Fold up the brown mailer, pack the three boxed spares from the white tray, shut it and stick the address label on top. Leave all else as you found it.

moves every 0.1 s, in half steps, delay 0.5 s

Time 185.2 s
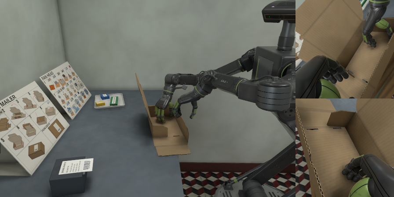C522 R527650551517599503429514431050t515514624i521582625m504577625r487580622l472582609e596611608 L543622498497600501591503458040t516479624i521424625m504423625r487420621l473418609e593567416

Rm499525502 L500554506506520508500
Rm499526502 L499554504505520505500
L493550504503520503500e502514501
Ri499500500 L468532501502518501500
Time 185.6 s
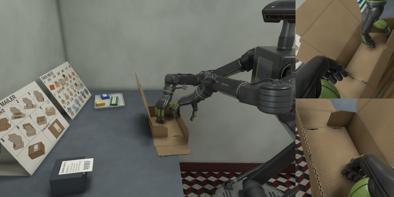C522 R527650551517599503429514431049t515514624i521580625m504577625r487580622l472582609e596611608 L543628499491599505588510453049t515485624i521421625m504421626r487420621l473418609e595571414

L444512501500516500500
L437506511500516500500
L439508526500516500500t499500500
L447514539500516500500t498499500
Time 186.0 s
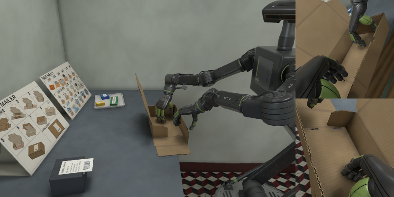C522 R527650551517599504429515431049t515514624i522580625m504578624r487580622l472582609e596610608 L543639500487599510579516440049t515485624i521421625m504421626r487420621l473418609e596577413

R503526503502500492500 L459516551500514500500
L473520557497506497500t500497500m499499500r500497501
Rm500520503 L487522561495500495500t501497500
L506516566495500495500t501496500e473506553
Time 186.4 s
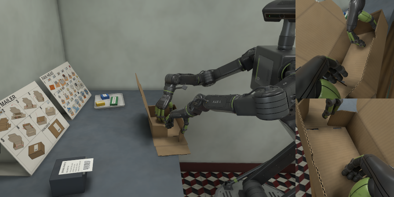C522 R527650551516599504429514431050t515514624i521580625m504579624r487580622l472582609e597610608 L531642502489599511571516431051t516487624i521421625m504421625r487421621l473418609e590573419

Rm500520503 L524508561493500494500t502497500r500499500
Rm500519504 L539502553491500493500t502497500
L544502542491500493500r500501500
Rm500518504 L529502523t503499500
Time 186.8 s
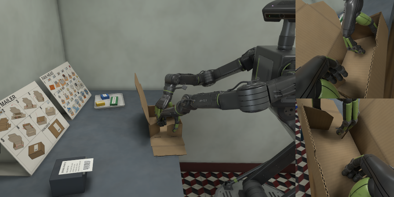C522 R526650551516599503429514431051t515514624i521579625m504581624r487580622l472582609e597610608 L525645516491599510566513426051t513487624i521421625m504421625r487420622l473418609e582574431

Rm499519504 L510494501502500501500t504501500
L491468466509502507500t506501500
R507526504i501500500 L477444433515504513500t505503500
Rm498520504 L478438410520504518500e549474408
